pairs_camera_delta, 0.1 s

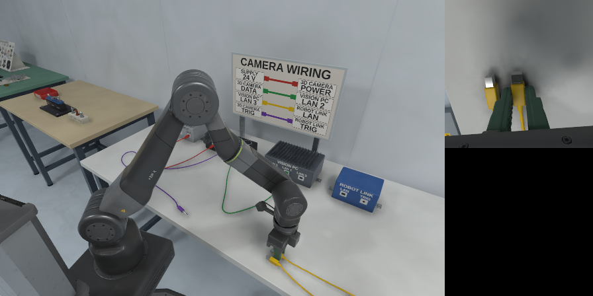R 179 331 794, 0 85 52, 63 -41 67, 15. Base. Camera 727, -2 -84 -54

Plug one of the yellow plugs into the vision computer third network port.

position x=+0 y=+2 z=+1 rotation rx=-0.2 ry=-0.1 rz=+0.2 grip=-10 | base forward=+0 left=+0 turn_left=+0.0
